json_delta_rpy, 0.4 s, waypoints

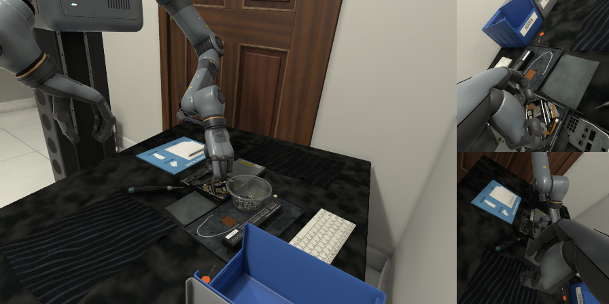R 342 -204 721, 1 0 -100, 21 98 1, 27, tips 17 25 124, 26 69 125, 6 69 125, -15 69 121. L 477 69 551, -1 2 -100, -86 51 2, 18, tips 18 -23 107, 26 -71 109, 6 -44 74, -13 -40 66. Base. Camera 883 -468 960, -50 74 -44, 81 59 7

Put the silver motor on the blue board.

{"right": {"position": {"x": -0.2, "y": 0.5, "z": -0.4}, "rotation": {"roll": 0.4, "pitch": 0.0, "yaw": 0.2}, "grip": 0.29, "thumb": {"thumb_x": -0.1, "thumb_y": 0.1, "thumb_z": 0.0}, "index": {"index_x": -0.4, "index_y": 0.1, "index_z": 0.0}, "middle": {"middle_x": 0.0, "middle_y": 0.1, "middle_z": 0.0}, "ring": {"ring_x": 0.0, "ring_y": -0.5, "ring_z": 0.1}}, "left": {"position": {"x": 0.1, "y": -2.9, "z": -11.8}, "rotation": {"roll": -0.1, "pitch": -0.2, "yaw": 0.0}, "grip": 0.22, "thumb": {"thumb_x": 0.0, "thumb_y": 2.2, "thumb_z": 0.2}, "index": {"index_x": -0.1, "index_y": -1.7, "index_z": 0.1}, "middle": {"middle_x": 0.0, "middle_y": 0.0, "middle_z": 0.7}, "ring": {"ring_x": 0.0, "ring_y": -0.1, "ring_z": 1.0}}, "base": {"forward": 0.0, "left": 0.6, "turn_left": 0.0}}
